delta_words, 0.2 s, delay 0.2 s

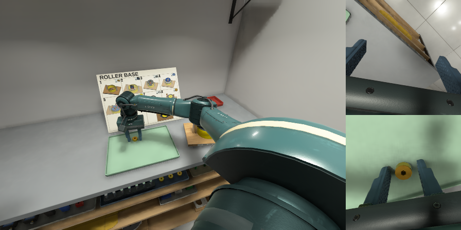R -184 475 484, 1 100 0, -99 1 -15, 42. L -372 172 116, 0 100 0, -67 0 -74, 110. Base. Head -48 35. Camera 495, 0 57 82, 100 0 0

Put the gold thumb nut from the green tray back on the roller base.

R right 0 close 42 B500500500
